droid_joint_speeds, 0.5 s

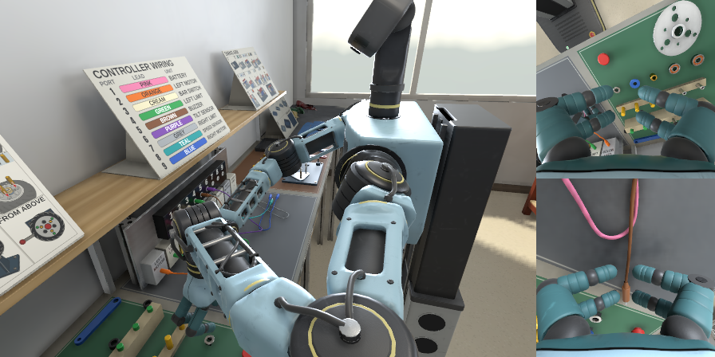R joints 68 -16 -103 58 77 -72 -132, 392 149 12, -2 3 -100, -87 -49 0, 16, tips 19 -17 107, 19 15 106, -19 15 106, -19 -15 107. L joints 109 93 -116 135 84 -86 -70, 329 330 171, 0 0 -100, 38 92 0, 26, tips 19 21 109, 19 -21 109, -19 -21 109, -19 21 109. Torso joints 738. Base. Camera 99 666 660, 28 -85 -44, -96 -29 -4

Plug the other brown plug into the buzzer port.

[-0.03, -0.02, -0.03, -0.07, 0.01, 0.05, -0.04, 0.86, 0.000, -0.001, 0.005, 0.000, 0.006, 0.006, 0.000, 0.006, 0.006, 0.000, -0.006, 0.005, 0.00, 0.00, 0.00, 0.00, 0.00, 0.00, 0.00, 0.76, 0.000, 0.000, 0.000, 0.000, 0.000, 0.000, 0.000, 0.000, 0.000, 0.000, 0.000, 0.000, 0.000, 0.000, 0.000, 0.000]
